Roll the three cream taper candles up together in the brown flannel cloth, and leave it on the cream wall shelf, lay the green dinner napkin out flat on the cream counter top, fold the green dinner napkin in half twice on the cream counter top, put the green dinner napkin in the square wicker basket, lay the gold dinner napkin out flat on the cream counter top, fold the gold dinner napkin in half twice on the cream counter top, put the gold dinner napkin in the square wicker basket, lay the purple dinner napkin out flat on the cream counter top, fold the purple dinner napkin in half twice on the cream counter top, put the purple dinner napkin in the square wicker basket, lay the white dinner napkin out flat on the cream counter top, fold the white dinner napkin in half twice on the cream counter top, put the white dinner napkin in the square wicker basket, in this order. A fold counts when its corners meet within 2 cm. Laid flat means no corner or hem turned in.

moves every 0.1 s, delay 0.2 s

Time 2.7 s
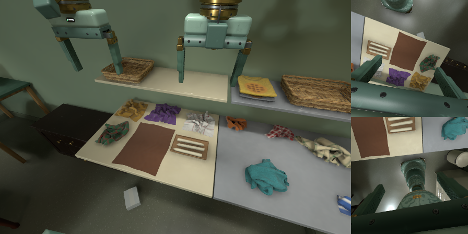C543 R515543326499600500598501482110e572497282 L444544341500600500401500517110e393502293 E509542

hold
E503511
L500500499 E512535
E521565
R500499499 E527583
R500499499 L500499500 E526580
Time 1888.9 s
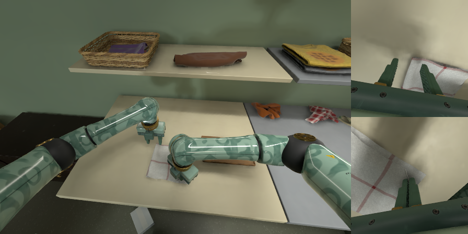C546 R503647305500600500566500425002e572578292 L471643343500600500599500489047e414588298 E506546

L505507494
L504508495
L503508496
L502508497
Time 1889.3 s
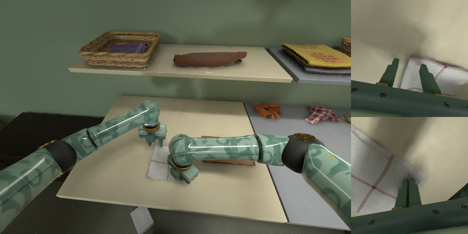C546 R503647305500600500566500425002e572578292 L472645341500600500599500488044e415590297 E506546

L501508498
L500507500
L500505500
hold
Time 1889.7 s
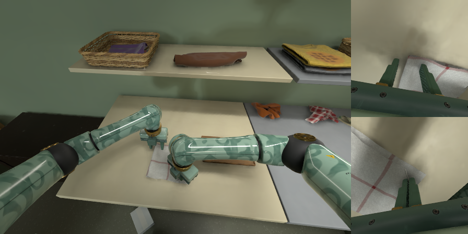C546 R503647305500600500566500425002e572578292 L473649339500600500599500489044e416591296 E506546

R501499500
R502499500
R502499499
R503498499
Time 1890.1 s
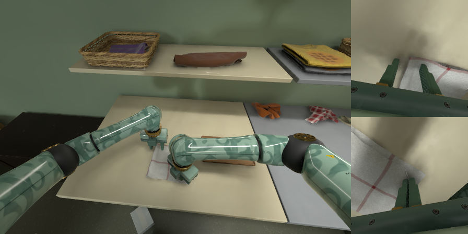C546 R503647305500600500566500425002e572578292 L473650340500600500599500488044e416592296 E506546

R503498499
R503498499
R503499499
R503499500
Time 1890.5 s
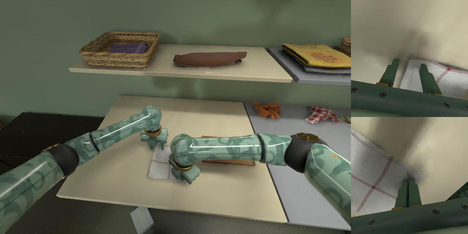C546 R504647305500600500566500425002e573577292 L473650340501600500599499488044e416592296 E506546

R503499499
R502498499
R502499500
hold
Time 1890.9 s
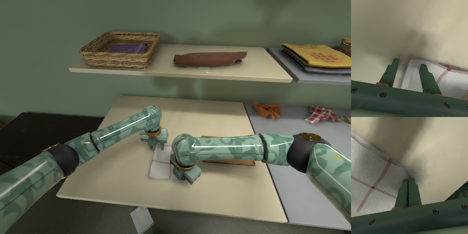C546 R505646305500600500566500425002e574577291 L473650340501600500599499488044e416592296 E506546

hold
hold
R500500499500500500510
R500500499500500500507
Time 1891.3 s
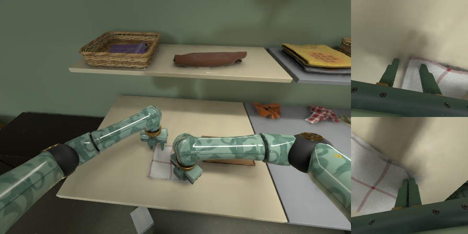C546 R506646305500600500566500425002e575577291 L473650340501600500599499488044e416592296 E506546

R500500500500500500496
hold
R500500500500500500508
R500501499
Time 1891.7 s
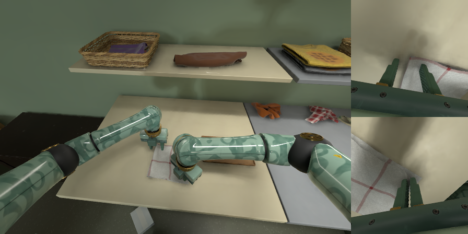C546 R506646305500600500566500425006e575577291 L473650340501600500599499488044e416592296 E506546

R500502499
R500502499
R501503499
R501503499
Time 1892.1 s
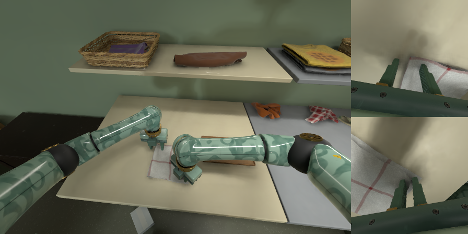C546 R506647305500600500566500425014e575577291 L473650340501600500599499488044e416592296 E506546

R502502498
R503501498
R503500497
R503500496
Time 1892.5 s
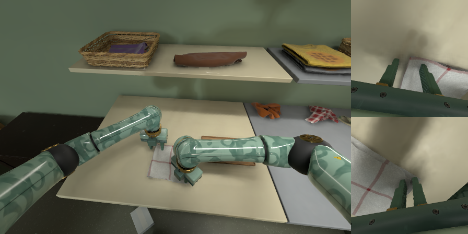C546 R506648304500600500566500425014e575578291 L473650340501600500599499488044e416592296 E506546

R504500496
R504500496
R503500497
R502500498
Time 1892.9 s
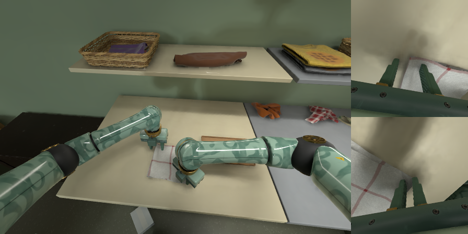C546 R508648302500600500566500425014e577578290 L473650340501600500599499488044e416592296 E506546

R501501498
R500502499
hold
R500501500
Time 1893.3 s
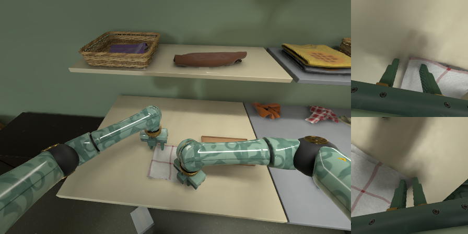C546 R508649301500600500566500425014e578578290 L473650340501600500599499488044e416592296 E506546

R500501500
hold
R500500500
R500497500
R500492500
R500488500
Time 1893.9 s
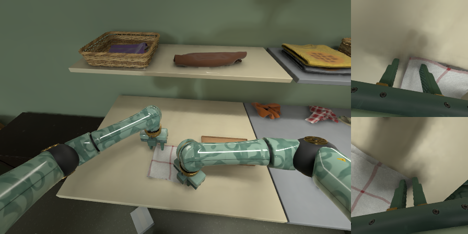C546 R508649302500600500566500425014e578578290 L473650340501600500599499488044e416592296 E506546

R500488500
R500491500
R499494500
hold
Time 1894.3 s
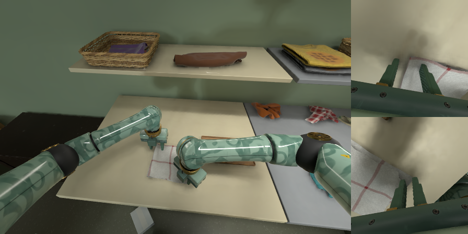C546 R508644302500600500566500425014e578576291 L473650340501600500599499488044e416592296 E506546

R500499500
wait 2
R500499501500496499507
R499499501500492499513
R499500501501489500500
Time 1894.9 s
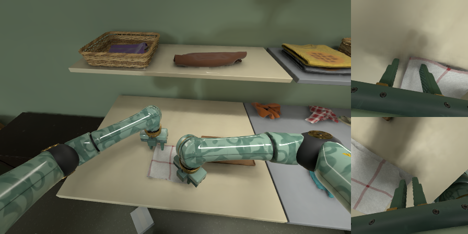C546 R508643302500600500566500425014e578575291 L473650340501600500599499488044e416592296 E506546

R499500502501487500506e499504499
R498499503501485499500
R498499503501485499506
R498498503501485499500
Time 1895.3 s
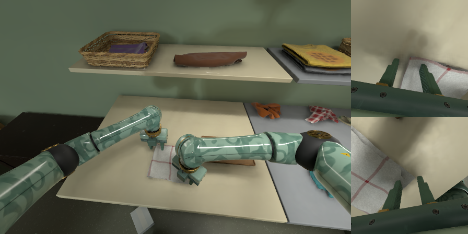C546 R508643302500600501577500436033e577575291 L473650340501600500599499488044e416592296 E506546

R499499503501486500506
R499499502501488500500
R499500501501490500500
hold
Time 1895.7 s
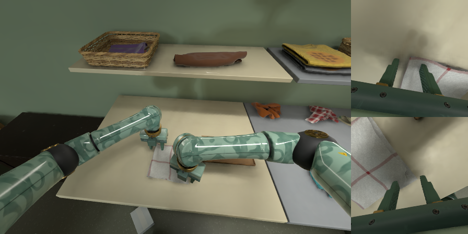C546 R507642304501600503589500455045e576575292 L473650340501600500599499488044e416592296 E506546

R500500500
hold
hold
R499500501499503500489
R497500503499507500478
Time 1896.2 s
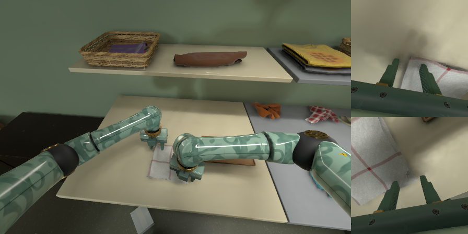C546 R507642304501600503593500463045e576575292 L473650340501600500599499488044e416592296 E506546

R495500505499510500500
R493500506499512501489
R493501506499512501500
R493501506499512501488
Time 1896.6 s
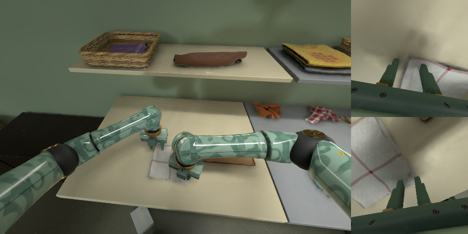C546 R506643305501600502589500455023e575575292 L473650340501600500599499488044e416592296 E506546

R494501505499511500500
R496502504499509500500
R499504502
R500505500
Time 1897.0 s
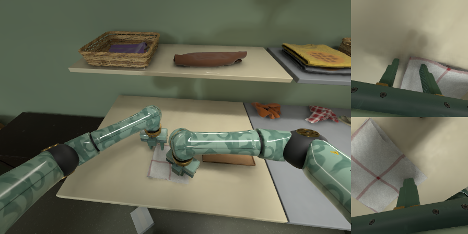C546 R503643308500600500580500440000e571575293 L473650340501600500599499488044e416592296 E506546

R500507499
R500508499
R500507500
R500505500
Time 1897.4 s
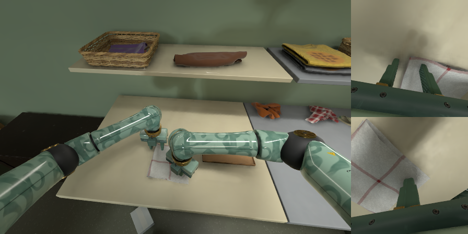C546 R502645308500600500577500437000e571576293 L473650340501600500599499488044e416592296 E506546

hold
R501500499
R502500498
R504500497
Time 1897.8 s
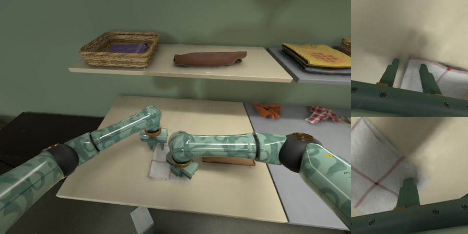C546 R502648308500600500577499437000e570578292 L473650340501600500599499488044e416592296 E506546

R505500497500501500500
R505500497
R504500496
R504500496
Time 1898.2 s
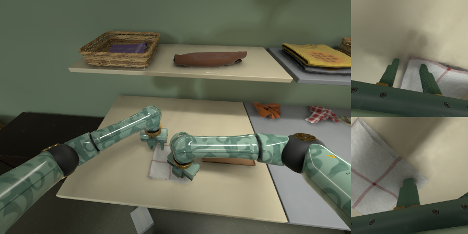C546 R504648307500600500577500436000e572578292 L473650340501600500599499488044e416592296 E506546

R505500496
R504500497
R503500498
R502500498
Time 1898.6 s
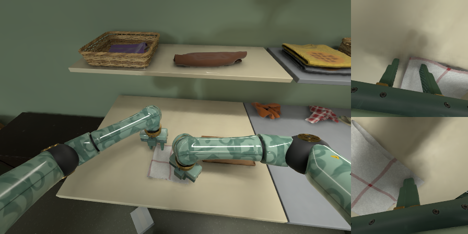C546 R506648306500600500577500436000e574578291 L473650340501600500599499488044e416592296 E506546

R501502498
R501503499
R501503500
R500503500
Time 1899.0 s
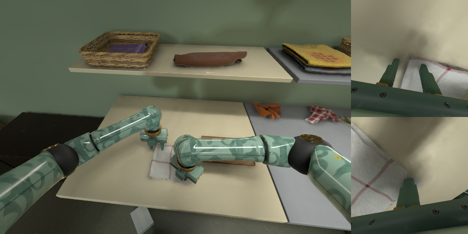C546 R507648305500600500577500436000e575578291 L473650340501600500599499488044e416592296 E506546

hold
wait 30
R501499500
R501496499
R501492499
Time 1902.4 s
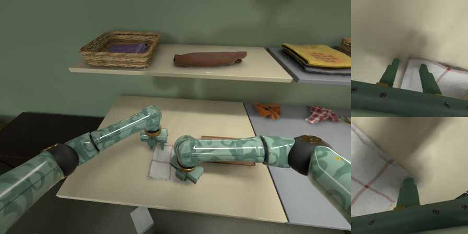C546 R507649305500600500577500436000e575578291 L473650340501600500599499488044e416592296 E506546

R501490499500499500510
R501492500500497500500
R500495500501495500508
R500495499501493500500
